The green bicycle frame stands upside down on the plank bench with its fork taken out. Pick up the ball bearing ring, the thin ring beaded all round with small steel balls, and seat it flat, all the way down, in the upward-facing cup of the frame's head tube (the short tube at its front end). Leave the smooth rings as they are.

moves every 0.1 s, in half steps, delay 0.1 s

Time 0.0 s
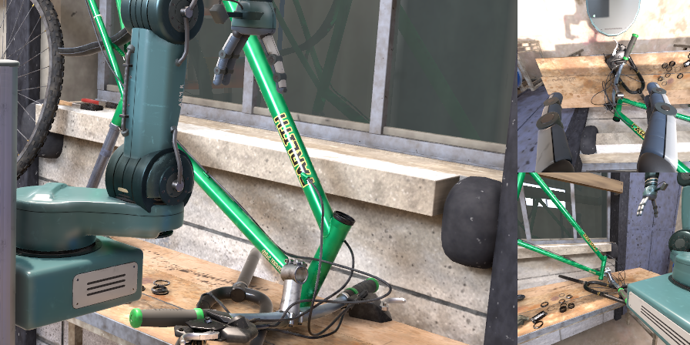C511 R498528589500600500425500566106t500437622i510562623m490562623e466502553

R499500499
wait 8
R499500501t500501500i500499500m500499500
R492512515t500509500i500491500m500491500
R485526532501498499500t500512500i500488500m500488500
R478540551504496498500t500511500i500489500m500489500
R475552564504496498500t500508499i500490499m500490499
R471558571504496498500t500507500i500490497m500490497
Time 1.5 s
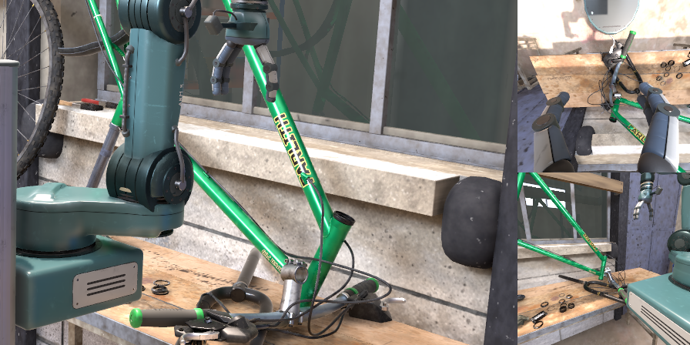C511 R494535598501600501424500565087t500449623i510550624m490550624e465502555

R468560574506496497500t500506500i500489494m500489494
R468562574507494498500t500506498i500487488m500487488
R468562574507494498500t500507495i500494494m500494494
R468562574507494498500t500507492i500496494m500496494
R467562572508494497500t500509490i500498496m500498496
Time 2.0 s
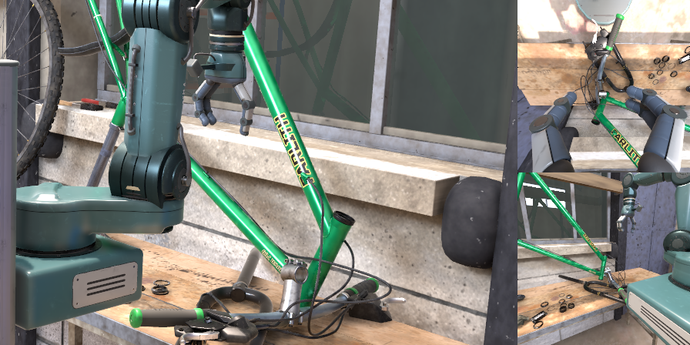C511 R486552619503600506421499561060t500459620i510534614m490534614e465502563

R467562572508492497500t500504494
R467562572508492497500t500502497
R468564571508492497500t500501498
R468564571510492498500t500503497
R468562571511492497500t500502501i500498499m500498499
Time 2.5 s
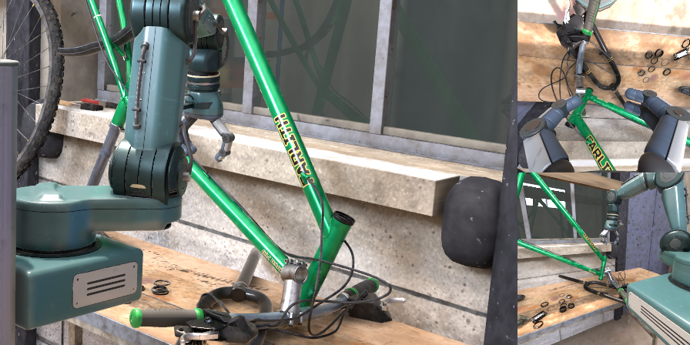C511 R477571640505599512416497555051t500466611i510531610m490531610e464504579

R468562571510492495500t500500501i500500499m500500499
R468564571508492497500t500501499
R471564571508494497500i500501500m500501500
R471566571508494497500
R472566569508492497500t500500499
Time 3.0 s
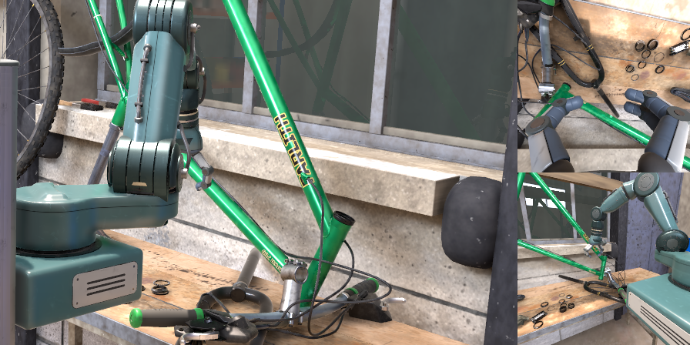C511 R468589661507598520413496549049t500468610i510531610m490531610e461511599

R472566569511492497500
R472566569511492497500
R474568568508492497500
R476570568508494497500
R476570568508494497500
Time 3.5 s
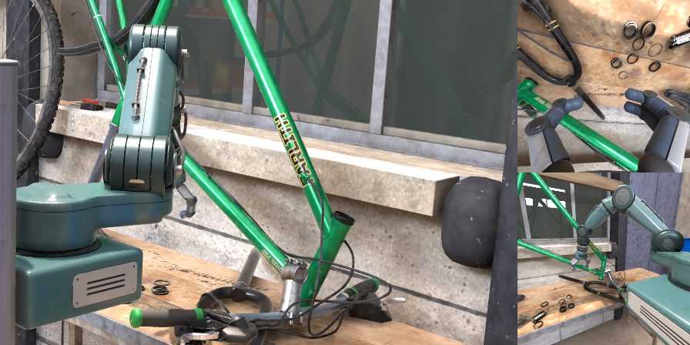C511 R459609680508596527409496542049t500468609i510531610m490531610e456524618

R479570565507494498500e484574559
R483568560506494497500
R487564553506496497500
R492558544506498497500
R497550536504498498500
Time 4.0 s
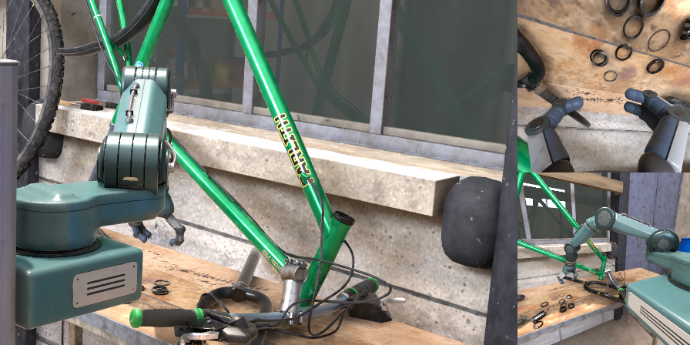C511 R453628697508595531407496537049t500468609i510531610m490531610e451543633

R500540527504498498500
R501534520504498498500
R502522513
R502512507
R501506501
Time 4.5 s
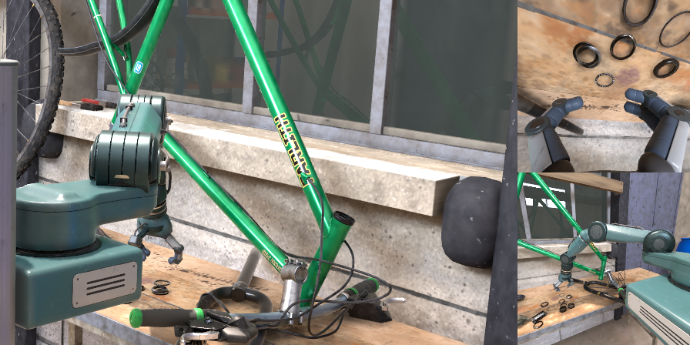C511 R453638704509594534407496536049t500468609i510531610m490531610e450552637

R501502499
hold
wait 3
R501496496
hold
R500496494
